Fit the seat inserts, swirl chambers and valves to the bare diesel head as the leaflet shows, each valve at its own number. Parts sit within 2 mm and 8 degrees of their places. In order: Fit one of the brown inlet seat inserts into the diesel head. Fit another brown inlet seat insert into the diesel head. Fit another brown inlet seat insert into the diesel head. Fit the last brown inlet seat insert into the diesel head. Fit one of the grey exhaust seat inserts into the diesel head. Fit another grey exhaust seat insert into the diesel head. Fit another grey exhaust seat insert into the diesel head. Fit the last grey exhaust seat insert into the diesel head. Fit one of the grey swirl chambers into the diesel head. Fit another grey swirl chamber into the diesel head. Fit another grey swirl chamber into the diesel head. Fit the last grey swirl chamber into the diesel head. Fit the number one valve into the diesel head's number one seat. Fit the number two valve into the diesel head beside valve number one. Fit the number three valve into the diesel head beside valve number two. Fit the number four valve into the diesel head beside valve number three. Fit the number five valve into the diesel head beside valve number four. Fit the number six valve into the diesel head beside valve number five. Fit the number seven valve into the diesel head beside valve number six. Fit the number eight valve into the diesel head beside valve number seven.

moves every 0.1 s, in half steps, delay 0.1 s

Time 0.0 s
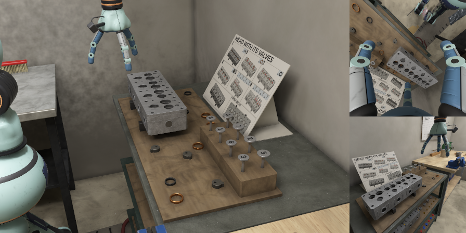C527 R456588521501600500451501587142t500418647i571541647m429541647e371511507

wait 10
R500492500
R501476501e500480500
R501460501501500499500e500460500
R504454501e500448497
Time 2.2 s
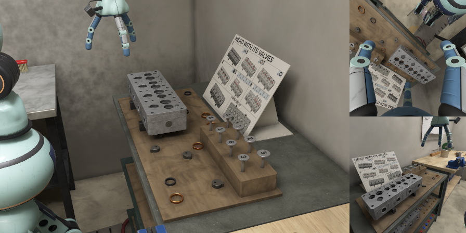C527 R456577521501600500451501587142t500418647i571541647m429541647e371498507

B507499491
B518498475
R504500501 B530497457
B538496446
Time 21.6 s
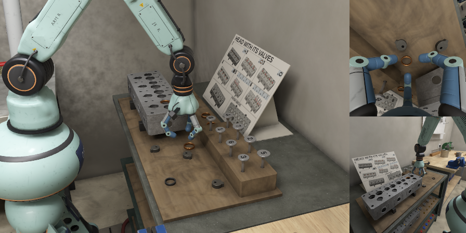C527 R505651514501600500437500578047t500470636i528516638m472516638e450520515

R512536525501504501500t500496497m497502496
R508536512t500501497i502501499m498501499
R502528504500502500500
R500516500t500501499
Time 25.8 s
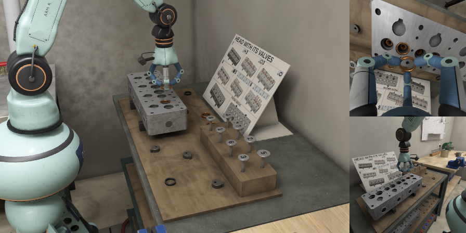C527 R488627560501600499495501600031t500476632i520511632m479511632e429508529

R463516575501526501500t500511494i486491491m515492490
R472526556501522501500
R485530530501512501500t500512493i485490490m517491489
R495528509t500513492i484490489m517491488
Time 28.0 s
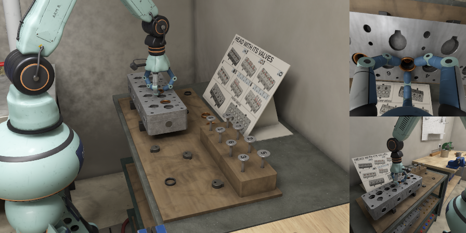C527 R481639576500600500513500599031t500476632i521511632m479511632e433513540

R500498500t500503498i497498498m504498498
Rt500499500i501501500m499501500
Rt500497500i503502500m497502500
Rt500496500i503502500m496502500
Ri503502500
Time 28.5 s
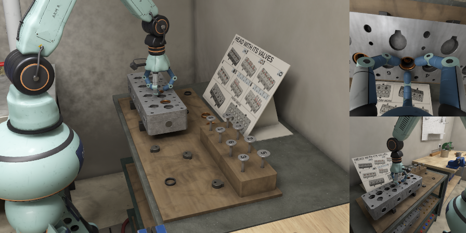C527 R481639576500600500513500599035t500474632i522512632m478512632e433513539

R500498500500502500500t500495500i505503500m496503500
R500486500500510500500
R506474497500516500500
R525462491500518500500
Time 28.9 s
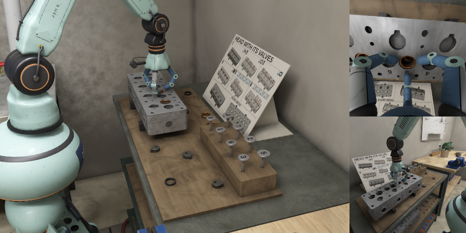C527 R481637576500600500518500598045t500469632i527515632m474515632e432513539

R546458483500520500500m499501500
R573476475500520500500
R594500467500520500500
R599520464500520500500
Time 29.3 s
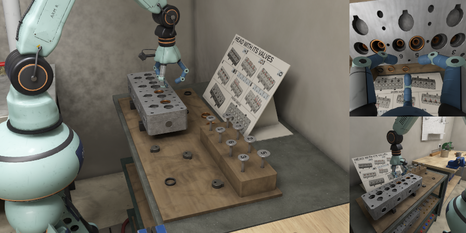C527 R493630571500600501533500595047t500468632i527516632m473516632e434512536

R599532464499518499500
R592544466499518499500
R589554469500520497500
R581562472500520497500
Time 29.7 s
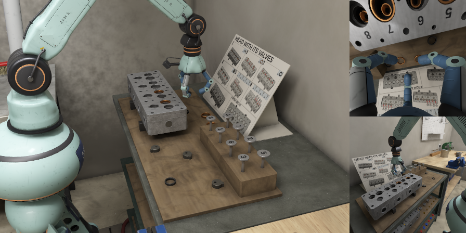C527 R514638562499600500546500589047t500468632i527516632m472516632e448522536

R571570473499520499500
R552572483499518499500
R531564490500518497500
R513548495
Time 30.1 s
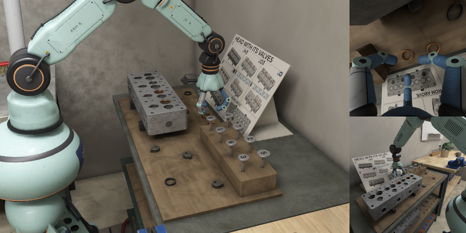C527 R528653557499600500559501581047t500468632i527516632m472516632e462536536

R501530499
R500516500
R500510500
hold
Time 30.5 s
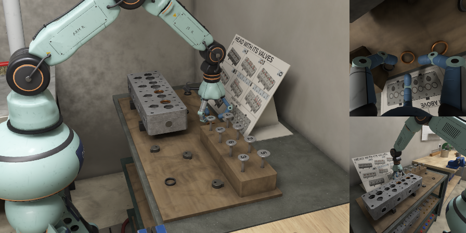C527 R529659557500600500561500579047t500468632i527516632m472516632e465540536

hold
hold
R499512501
R497524500t500500501
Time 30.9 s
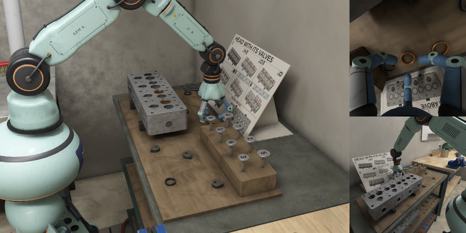C527 R529660557500600500561500579047t500468632i527516632m472516632e465541536

R497528500t500504499i494497498m506496498
R499526499t500504500i496498501m504498501
R500520500t500502500i497499500m503498500
R500512500t500508497i490495496m510494496
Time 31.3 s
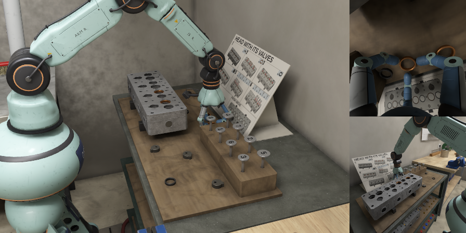C527 R528666557500600500561500579039t500472632i524514632m476514632e467544537

R500504500t500505500i497498500m503498500
R500502500i497498501m499501501
Rt500502499i496497499m504498499
Rt500503498i494496497m507496497
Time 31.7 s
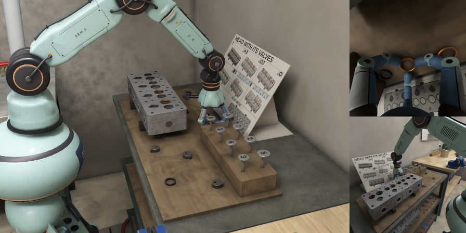C527 R528666557500600500561500579032t500475632i520512632m480512631e468544537

Rt500501499i497498498m503498499
hold
Rt500503499i496498498m503499499
Rm504498499
hold
Ri495497497m504498498
Rt500504498i494497496m505497498
R500502500
R500500500t500505497i492496495m507497497
R500494500
R500488500t500506497i491495494m508496496
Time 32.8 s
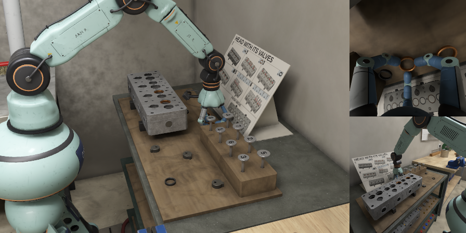C527 R528666557500600500561500579032t500475631i520512631m480512632e467544537

R499474501
R496462502t500507497i489494494m509495495
R489446506i489494493m510494494
R478432512t500508496i488494492m511494494
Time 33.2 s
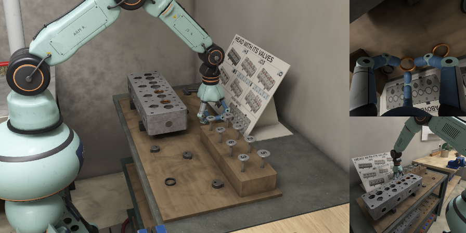C527 R528660557500600500561500579032t500475632i520511631m480512632e465541537

R460424523
R446424532t500509495i486493491m512493493
R435432538
R428440542t500510495i485492490m513492492
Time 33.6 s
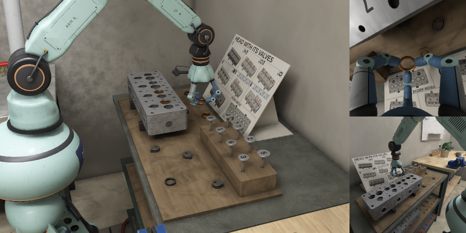C527 R518643563501600500561499579031t500475632i521511631m480512632e455529537

R424448544
R418456547t500511494i484492489m514491491
R415464550t500512493i483491488m515491490
R414470551
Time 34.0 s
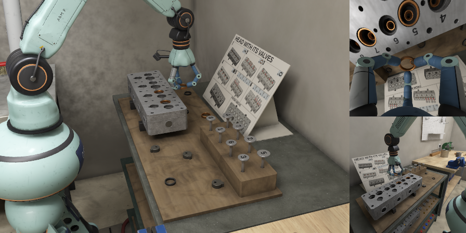C527 R501632573501600500561499579031t500475632i521511631m480512632e442518538

R413480550t500513492i482491487m516490489
R414488548i481490486m517490488
R426504541t500514492
R446518532t500515491i480490485m518489487
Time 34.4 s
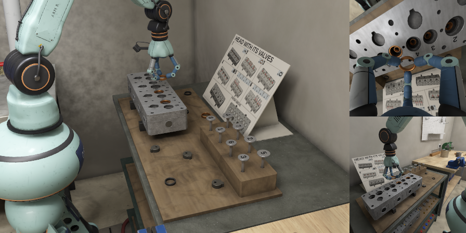C527 R482628585501600500561500579031t500475632i521511631m480512632e431512540

R472526518
R492528506i479489484m518488486
R500522500
R500512500
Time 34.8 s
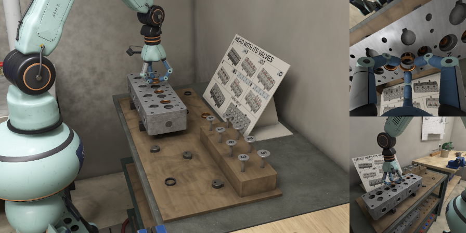C527 R477634588500600500561500579031t500475632i521511631m480512632e430513543

R500506500
Ri479490485m518489487
hold
R500500500
hold
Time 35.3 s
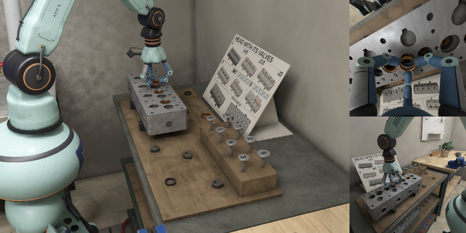C527 R477635588500600500561500579031t500475632i521511631m480512632e431513544

hold
R501504501m517489488
R501508501
R501510501
R501510501
R500510500
